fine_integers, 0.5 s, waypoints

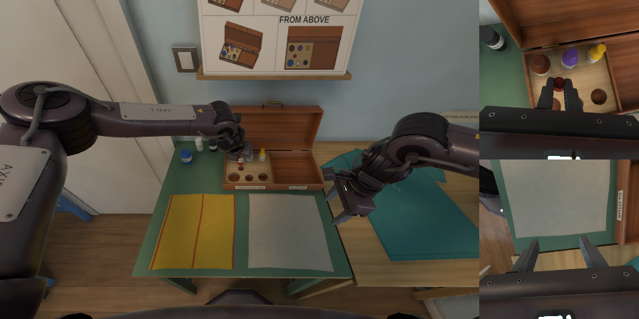R 375 -272 948, 1 14 -99, 100 -5 0, 64. L 619 -3 926, 51 -14 -85, -27 -96 0, 15. Base. Head 0 48. Camera 135 -3 1433, 67 0 -75, 0 -100 0
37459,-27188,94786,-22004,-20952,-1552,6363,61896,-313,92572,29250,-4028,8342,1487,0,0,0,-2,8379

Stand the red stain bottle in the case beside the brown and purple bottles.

37408,-27070,94812,-22006,-20963,-1541,6363,62044,-713,90515,29163,-4081,8423,885,-11,-6,3,1,8375
